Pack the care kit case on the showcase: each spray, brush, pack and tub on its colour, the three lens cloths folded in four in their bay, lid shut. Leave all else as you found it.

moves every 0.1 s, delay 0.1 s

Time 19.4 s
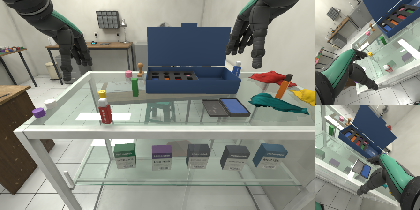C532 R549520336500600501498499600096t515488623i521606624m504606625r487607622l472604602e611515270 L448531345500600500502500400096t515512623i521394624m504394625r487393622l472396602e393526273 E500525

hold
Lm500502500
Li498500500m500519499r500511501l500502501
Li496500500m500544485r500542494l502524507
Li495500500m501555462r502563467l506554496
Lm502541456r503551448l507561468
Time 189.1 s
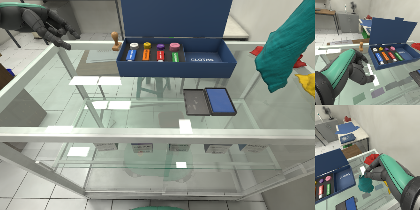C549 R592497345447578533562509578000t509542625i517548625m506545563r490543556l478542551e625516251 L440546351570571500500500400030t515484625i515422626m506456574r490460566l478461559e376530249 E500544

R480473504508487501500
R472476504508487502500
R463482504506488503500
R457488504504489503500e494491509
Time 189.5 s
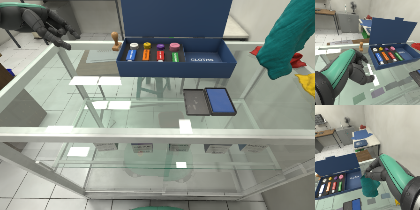C549 R580487347439573531546501589000t509542625i517548625m506545563r490543556l478542551e623513255 L440546351570571500500500400030t515484625i515422626m506456574r490460566l478461559e376530249 E500544

R455493504503491503500e494491509
R454495503502492503500e493492510
R454498502501493503500e492493512
R454498503501493503500e491493513
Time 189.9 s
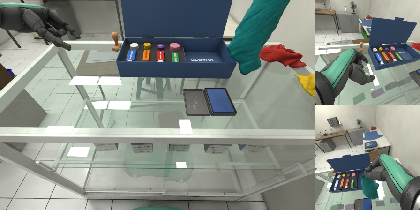C549 R558484347433570524534500594000t509542625i517548625m506545563r490543556l478542551e620509260 L440546351570571500500500400030t515484625i515422626m506456574r490460566l478461559e376530249 E500544

R454498503501493503500e490491514
R455498503501493503500
R459498502502494503500
R464499502501494503500
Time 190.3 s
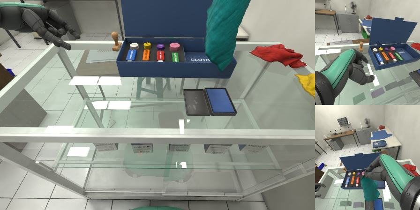C549 R539484348428567518525500597000t509543625i517548625m506545563r490543556l478542551e616506266 L440546351570571500500500400030t515484625i515422626m506456574r490460566l478461559e376530249 E500544

R469498502501495502500
R474499502501496502500
R478499501501497502500
R482499500500497501500
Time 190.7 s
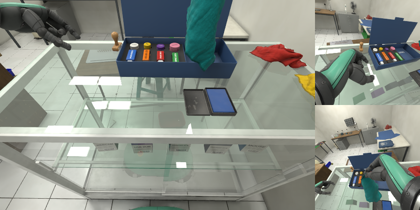C549 R528484349425565515519500598000t509543625i517548625m506545563r490543556l478542551e612504270 L440546351570571500500500400030t515484625i515422626m506456574r490460566l478461559e376530249 E500544

R487499500500498501500
R492499500
hold
R500499500
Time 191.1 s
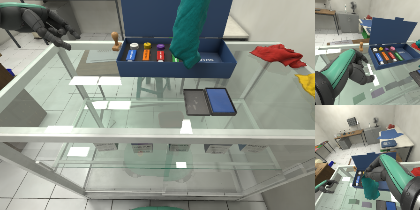C549 R525484349425564513517500598000t509543625i517548624m506545563r490543556l478542551e610504272 L440546351570571500500500400030t515484625i515422626m506456574r490460566l478461559e376530249 E500544

R500500500500499500500
R500500500
hold
hold
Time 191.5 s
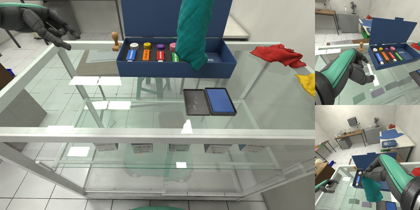C549 R525484349424564513517500599000t509543625i517548624m506545563r490543556l478542551e610504272 L440546351570571500500500400030t515484625i515422626m506456574r490460566l478461559e376530249 E500544

hold
hold
hold
hold
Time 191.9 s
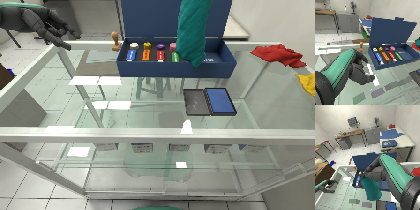C549 R525484349424564513517500599000t509543625i517548624m506545563r490543556l478542551e610504272 L440546351570571500500500400030t515484625i515422626m506456574r490460566l478461559e376530249 E500544

hold
hold
hold
hold
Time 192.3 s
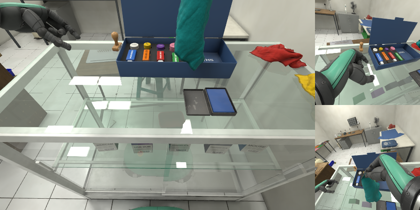C549 R525484349424564513517500599000t509543625i517548624m506545563r490543556l478542551e610504272 L440546351570571500500500400030t515484625i515422626m506456574r490460566l478461559e376530249 E500544

hold
hold
hold
hold
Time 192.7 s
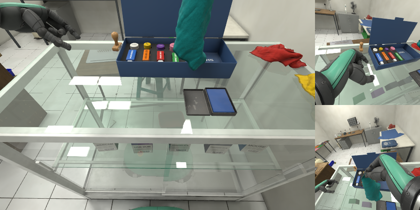C549 R525484349424564513517500599000t509543625i517548624m506545563r490543556l478542551e610504272 L440546351570571500500500400030t515484625i515422626m506456574r490460566l478461559e376530249 E500544

hold
hold
hold
hold
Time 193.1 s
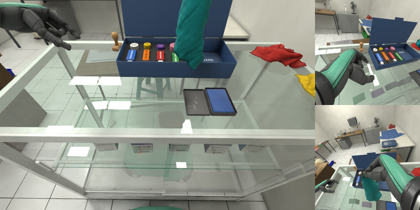C549 R525484349424564513517500599000t509543625i517548624m506545563r490543556l478542551e610504272 L440546351570571500500500400030t515484625i515422626m506456574r490460566l478461559e376530249 E500544

hold
hold
hold
hold
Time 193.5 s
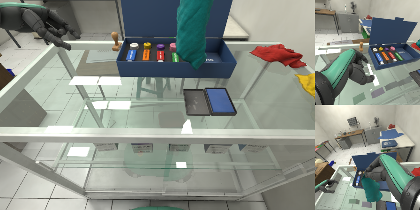C549 R525484349424564513517500599000t509543625i517548624m506545563r490543556l478542551e610504272 L440546351570571500500500400030t515484625i515422626m506456574r490460566l478461559e376530249 E500544

hold
hold
hold
hold
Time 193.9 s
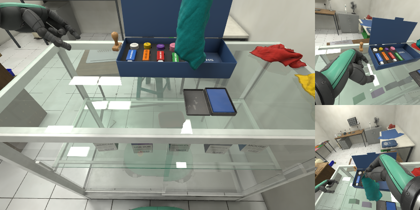C549 R525484349424564513517500599000t509543625i517548624m506545563r490543556l478542551e610504272 L440546351570571500500500400030t515484625i515422626m506456574r490460566l478461559e376530249 E500544

hold
hold
hold
hold
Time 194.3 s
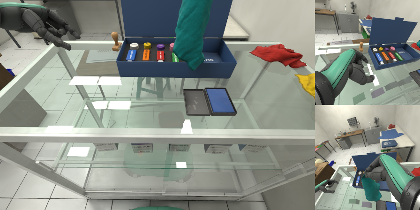C549 R525484349424564513517500599000t509543625i517548624m506545563r490543556l478542551e610504272 L440546351570571500500500400030t515484625i515422626m506456574r490460566l478461559e376530249 E500544

hold
hold
hold
hold
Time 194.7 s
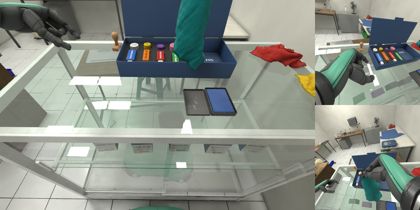C549 R525484349424564513517500599000t509543625i517548624m506545563r490543556l478542551e610504272 L440546351570571500500500400030t515484625i515422626m506456574r490460566l478461559e376530249 E500544

hold
hold
hold
hold
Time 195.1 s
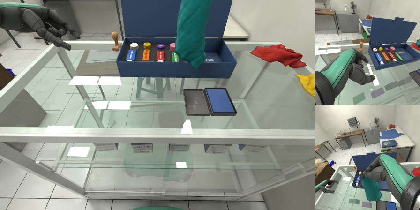C549 R525484349424564513517500599000t509543625i517548624m506545563r490543556l478542551e610504272 L440546351570571500500500400030t515484625i515422626m506456574r490460566l478461559e376530249 E500544

hold
hold
hold
hold
hold
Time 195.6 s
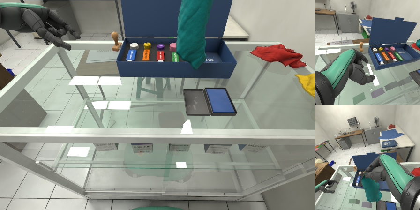C549 R525484349424564513517500599000t509543625i517548624m506545563r490543556l478542551e610504272 L440546351570571500500500400030t515484625i515422626m506456574r490460566l478461559e376530249 E500544

hold
hold
hold
hold
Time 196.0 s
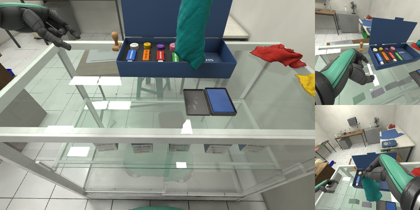C549 R525484349424564513517500599000t509543625i517548624m506545563r490543556l478542551e610504272 L440546351570571500500500400030t515484625i515422626m506456574r490460566l478461559e376530249 E500544

hold
hold
hold
hold
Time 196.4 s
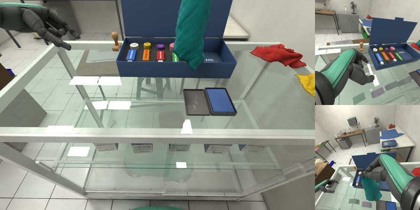C549 R525484349424564513517500599000t509543625i517548624m506545563r490543556l478542551e610504272 L440546351570571500500500400030t515484625i515422626m506456574r490460566l478461559e376530249 E500544

hold
hold
hold
hold
